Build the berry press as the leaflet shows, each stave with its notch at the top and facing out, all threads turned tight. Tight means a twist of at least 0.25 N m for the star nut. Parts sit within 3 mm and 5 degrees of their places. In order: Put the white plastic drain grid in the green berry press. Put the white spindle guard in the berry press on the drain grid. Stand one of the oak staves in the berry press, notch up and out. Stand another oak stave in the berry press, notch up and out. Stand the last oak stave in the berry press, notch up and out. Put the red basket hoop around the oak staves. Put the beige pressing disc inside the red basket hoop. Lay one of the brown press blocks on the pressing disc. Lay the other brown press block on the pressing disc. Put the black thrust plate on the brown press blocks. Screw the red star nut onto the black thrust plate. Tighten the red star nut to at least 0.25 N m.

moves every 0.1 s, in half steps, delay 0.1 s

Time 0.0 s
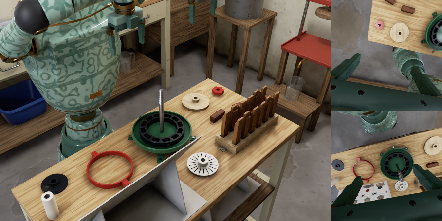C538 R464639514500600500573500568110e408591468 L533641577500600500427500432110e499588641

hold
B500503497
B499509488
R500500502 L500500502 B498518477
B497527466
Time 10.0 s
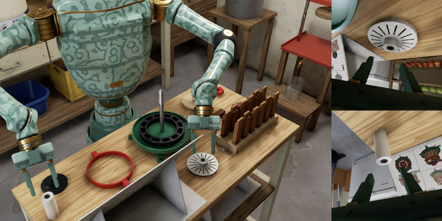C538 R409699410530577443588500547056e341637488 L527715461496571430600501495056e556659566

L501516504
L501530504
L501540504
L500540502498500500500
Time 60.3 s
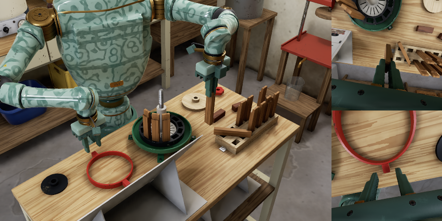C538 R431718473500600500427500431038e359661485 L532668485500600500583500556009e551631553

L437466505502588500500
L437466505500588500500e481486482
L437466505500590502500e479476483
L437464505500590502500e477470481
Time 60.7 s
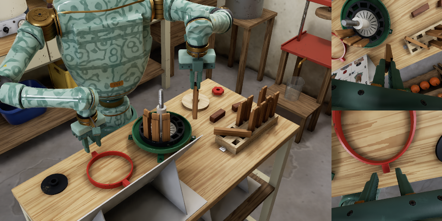C538 R431718473500600500427500431038e359661485 L519661486500600500600500494009e547630549

L437466505500588500500e478464487
L441470504500582500500e475468484
L455474503500564500500e478476485
L470482503500544500500e485484491
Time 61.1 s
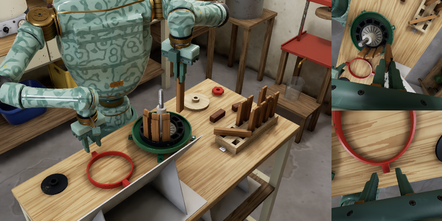C538 R431718473500600500427500431038e359661485 L506654487500600501578500437009e542623546

L486490501500522500500e493490498
hold
L500500500500500502500
hold
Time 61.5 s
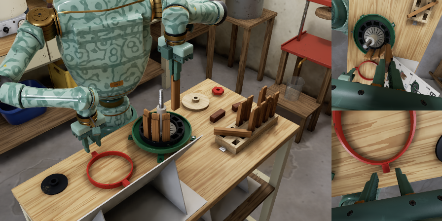C538 R431718473500600500427500431038e359661485 L504653487500600501568500427009e540620544

hold
L501518504
L501542504498498500500
L500572502
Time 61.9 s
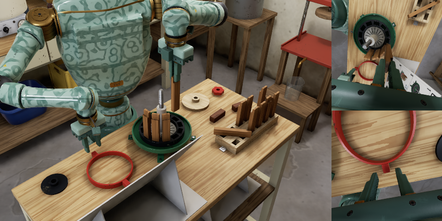C538 R431718474500600500427500431038e359661485 L504656487500600501568501427009e541622545

L500594502
L499604502
L499596502
L500574502
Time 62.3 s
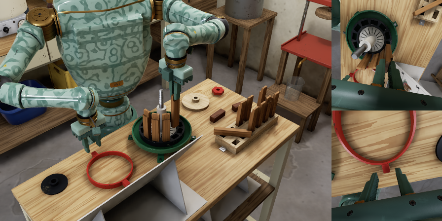C538 R431718473500600500427500431038e359661485 L503675487499600500569501427009e543636545

L500550502
L498534500
L499530502
L500530500
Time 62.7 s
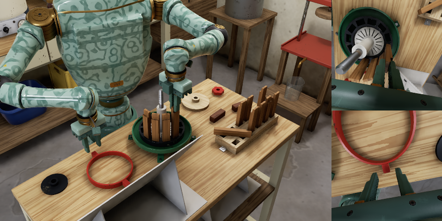C538 R431718473500600500427500431038e359661485 L503686487499600500569501427009e543645546

L500530502
L500518502
hold
hold
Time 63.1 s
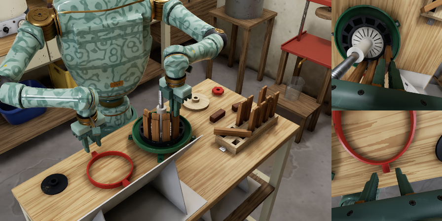C538 R431718474500600500427500431038e359661485 L503690487499600500569500427009e543649547

L500498500
hold
hold
hold
L500500502500500500517
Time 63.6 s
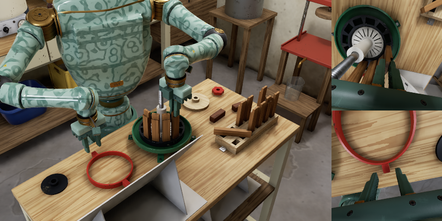C538 R431718473500600500427500431038e359661485 L504690487499600500569501427009e543649546

hold
hold
hold
L498498500
L498486500
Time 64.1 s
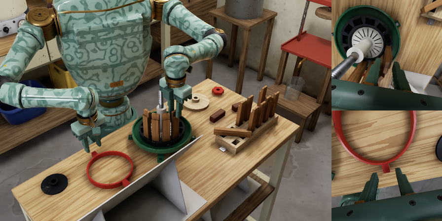C538 R431718473500600500427500431038e359661485 L504690487499600500569501427026e543650546

L500470502500498500500
L505462503500484500500
L510462506500464500500
L525470510500442500500
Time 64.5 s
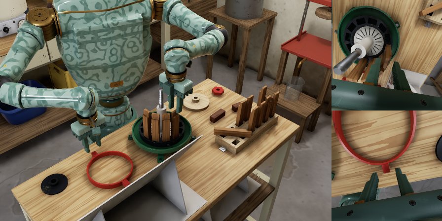C538 R431718473500600500427500431038e359661485 L504685487499600500574501433026e544646546

L546480517500426500500
L561490522500416500500
L568494524500412500504
L570498526500410500500
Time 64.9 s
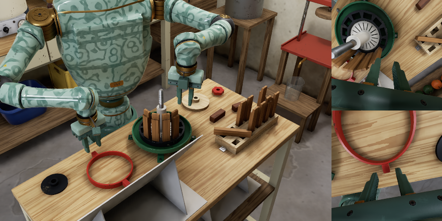C538 R431718473500600500427500431038e359661485 L514681491500600500598500481026e550638552

L570500526502410500500
L572502525502410500500
L575502527500412500500
L575504527500412500500
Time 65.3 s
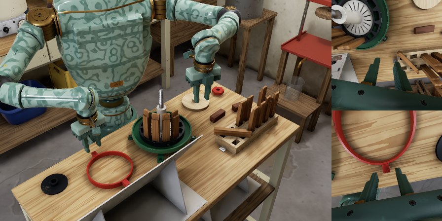C538 R431718473500600500427500431038e359661485 L529682496500600500589500546030e557634561

L575504527500412500500
L575504527500412500500
L575506527502412500500
L575506527502410500500
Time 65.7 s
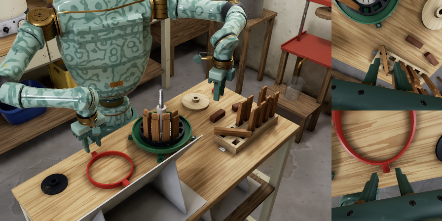C538 R431718473500600500427500431038e359661485 L545683502499600500544500590030e562632571

L572508525500410500500
L570510526500412500500
L568510526500412500500
L559512522500420500500
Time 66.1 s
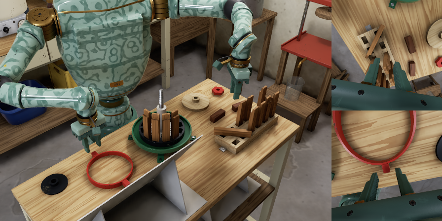C538 R431718474500600500427500431038e359661485 L560685507499600500480500598030e565631578

L545516515500432498500
L525526510501446498500
L510538506502458500500
L500546502500476500500
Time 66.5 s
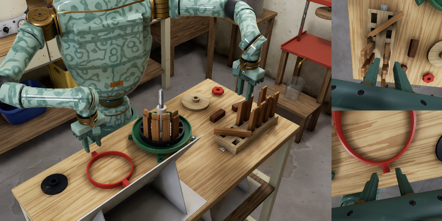C538 R431718474500600500427500432038e359661485 L568690510500600500437499578030e566631582

L500544500
L498528500500498500500
L498510500500500500470
hold
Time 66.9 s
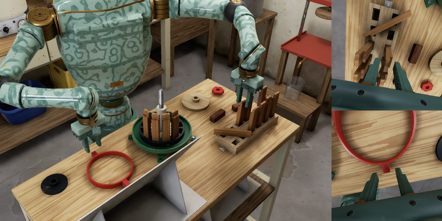C538 R431718474500600500427500431038e359661485 L568697510499600501432499573029e566635582

hold
hold
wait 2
L500480502
L500462502e500480500
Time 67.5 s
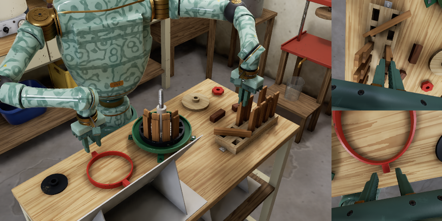C538 R431718473500600500427500431038e359661485 L568697510500600501432499573009e566635582

L498450500500508500500e499474504
L496448499500520500500e499478502
L484454496500536500500e498484499
L467460492500552500500
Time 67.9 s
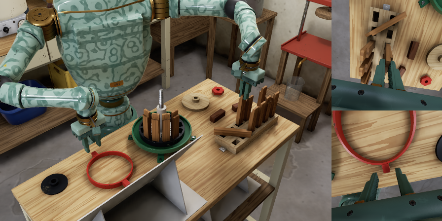C538 R431718473500600500427500431038e359661485 L568688510500600500437500578009e566631582

L450460488500570500500
L436458485500582500500
L430458483500586500500
L428458483500586500500
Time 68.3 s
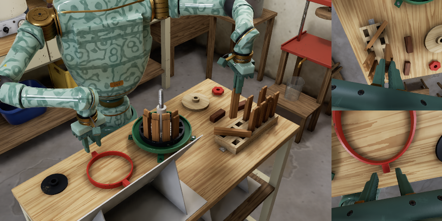C538 R431718473500600500427500431038e359661485 L559680507500600500480500598009e565628580

L426458484500588502500
L425458482500588502500
L425460482500588500500
L425460482500586500500
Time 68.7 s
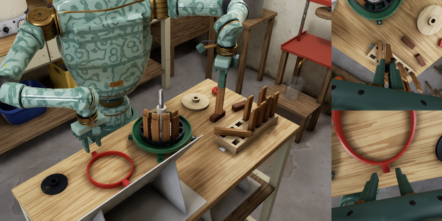C538 R431718474500600500427500431038e359661485 L544671503499600500543500590009e562627573

L423460482500586500500
L423460482500588500500
L423460482500588500500
L423460482500586502500
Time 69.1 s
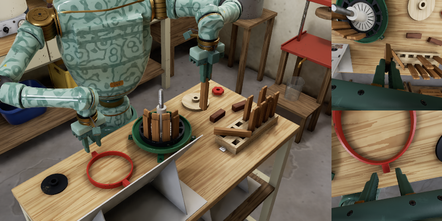C538 R431718473500600500427500431038e359661485 L528663499500600501588500547009e557624563

L426462484500582502500
L433466486500576500500
L450474488500558500500
L467482492500538500500e482488484
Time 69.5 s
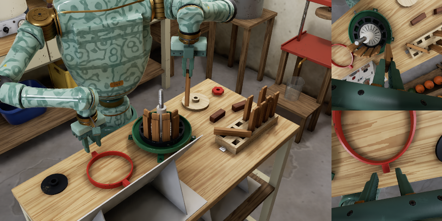C538 R431718473500600500427500431038e359661485 L513655496500600501599500488009e550622553

L485492498500518500500e493490496
L494496501500506500500e498498499
hold
hold
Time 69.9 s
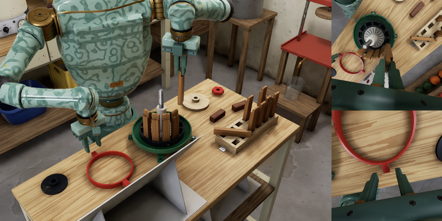C538 R431718473500600500427500431038e359661485 L508653494500600501596500471009e547621551

hold
L500500500
L500510500498500500500
L500528502496500499500
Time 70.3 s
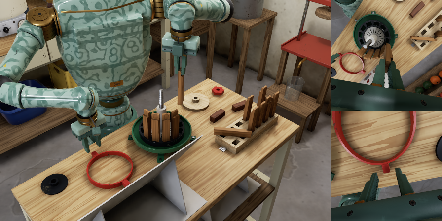C538 R431718473500600500427500431038e359661485 L508653494500600501596500471009e547621551

L500556502496500499500
L500584502
L500600502
L500602500
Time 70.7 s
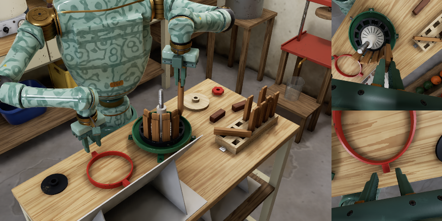C538 R431718473500600500427500431038e359661485 L508667494500600499596499471009e549630551

L500586500
L499562502
L499540502
L500532502
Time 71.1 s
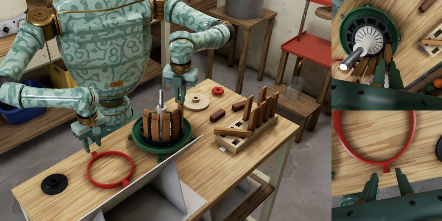C538 R431718473500600500427500431038e359661485 L508683494500600499596500471009e550644552

L500530502
L500530500
L498524500
hold
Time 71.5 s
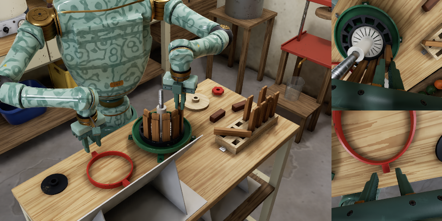C538 R431718473500600500427500431038e359661485 L508690494500600499596500471009e549649553

L499502502
hold
hold
L500500500
hold
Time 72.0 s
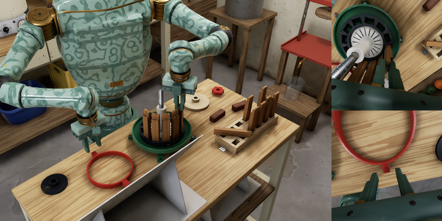C538 R431718474500600500427500431038e359661485 L508690494500600498596499470009e549650553

hold
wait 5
L500500500500500500517
hold
hold
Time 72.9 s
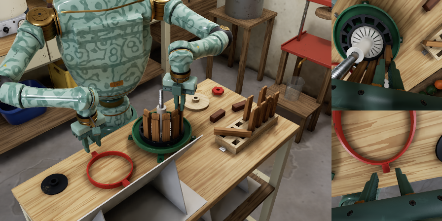C538 R431718474500600500427500431038e359661485 L508691494500600499596499471020e549650553

hold
L499494502
L500476502500498500500
L503462503500494500500
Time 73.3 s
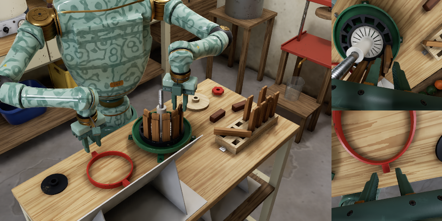C538 R431718473500600500427500431038e359661485 L508690494500600499596499471026e549650553

L511460503504478499500
L528470503506460500500
L560486501510438499500
L587506503513422501500
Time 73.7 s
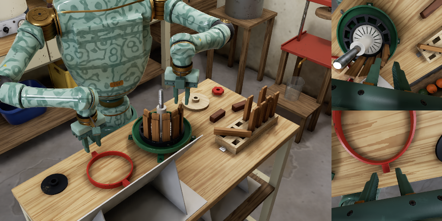C538 R431718473500600500427500432038e359661485 L511683495501600501599500486026e551642553

L608520502513412503500
L616530502514408505504
L618536501512406507500
L614540500511408510500
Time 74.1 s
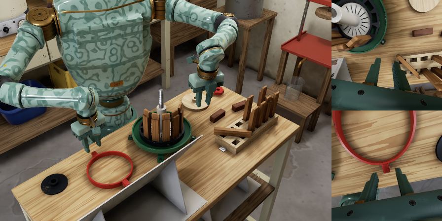C538 R431718474500600500427500431038e359661485 L532687495495599510589500546030e555639559

L605544500509410510500
L586550499507416511500
L553558499504428509500
L524560498501446506500
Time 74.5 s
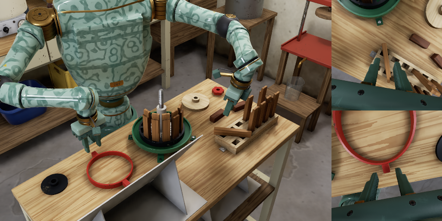C538 R431718474500600500427500431038e359661485 L554696495480597509543500591030e557643562

L506554499499466504500
L500542498499482502500
L498524500
hold
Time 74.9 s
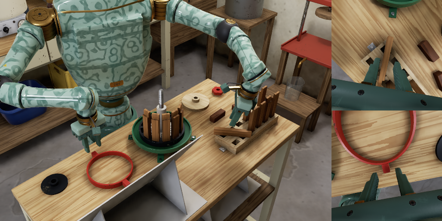C538 R431718474500600500427500431038e359661485 L557707494474596504515500599030e557648563

hold
L500498500
hold
hold
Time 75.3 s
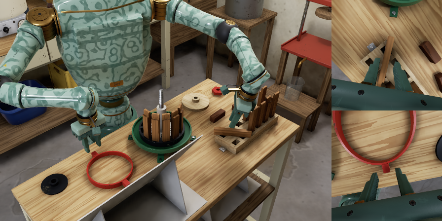C538 R431718473500600500427500431038e359661485 L557708494474597503515501599030e557649564

L500512500
L500526500
L500536502
L500538500
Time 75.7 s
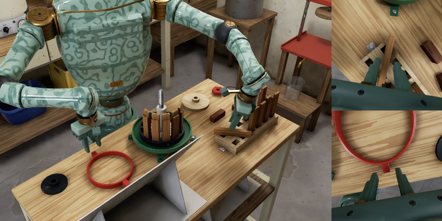C538 R431718474500600500427500431038e359661485 L557711494474597503515501599030e557650563

L499536502
L498530500
hold
L500504500
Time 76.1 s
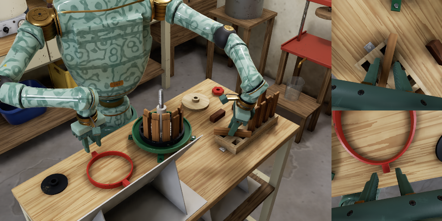C538 R431718473500600500427500431038e359661485 L557719494474597503515501599030e555654562

hold
L500500500500500500470
hold
hold
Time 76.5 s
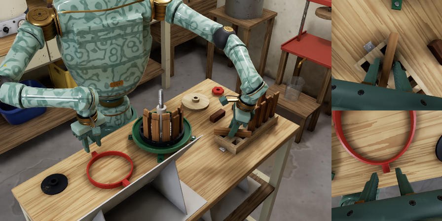C538 R431718473500600500427500431038e359661485 L557719494474597503515501599030e555654562

L499498502
hold
hold
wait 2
L500480500
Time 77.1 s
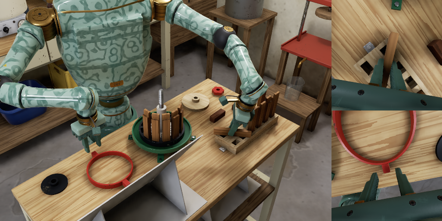C538 R431718473500600500427500431038e359661485 L557719494474597503515501599015e555654562

L496462501500500498500
L485446506500506492500
L470442514498514482500
L453438520492526467500
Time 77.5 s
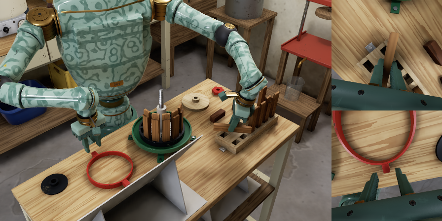C538 R431718473500600500427500431038e359661485 L555713495477597503516500599015e557651564

L442442525486540452500e525460533
L446454522479548441500
L454470516472552439500
L463484509464552441500
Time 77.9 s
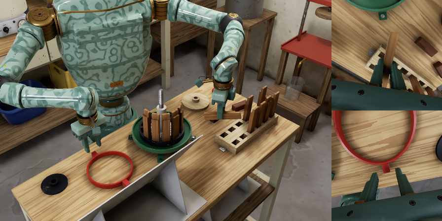C538 R431718474500600500427500431038e359661485 L545702499509599495541501591015e562644571

L466490504459552444500
L466490502454552450500
L461488502449554453500
L453488503442552459500
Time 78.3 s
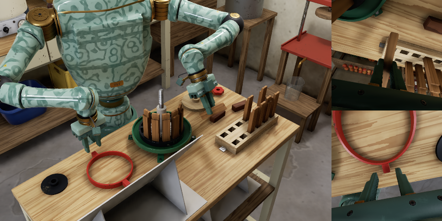C538 R431718473500600500427500431038e359661485 L538699500538583459573501569015e564647577

L444490506442550465500
L436492508448544474500
L432498509458536482500
L431502511468526489500
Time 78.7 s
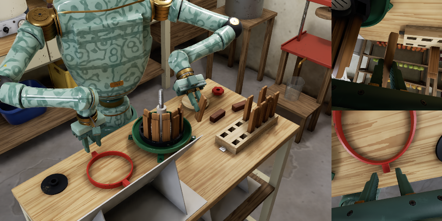C538 R431718474500600500427500431038e359661485 L526697501534548419592501539015e565656587

L433506511475520492500
L445506510482514494500e486528487
L458504506487510497500
L476502504492506500500
